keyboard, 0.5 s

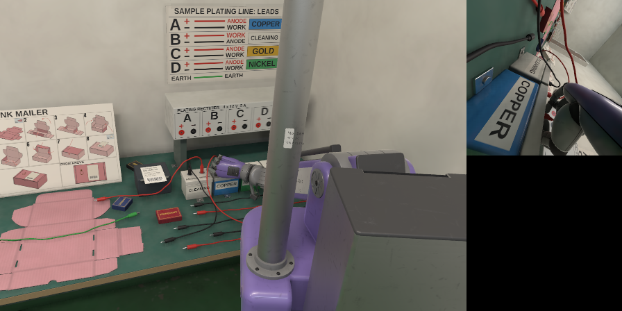R -23 719 1281, -40 17 90, -91 -18 -37, 0, tips 13 35 105, 19 59 103, 7 33 70, -7 29 65, -17 31 56. Base. Camera 819, 3 47 88, 100 -5 0

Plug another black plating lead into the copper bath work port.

> d19 r13 s25 i1 q2 l2 z5 thumb 4 -1 -2 index -1 3 1 middle -1 3 13 ring -1 2 9 little -1 0 11
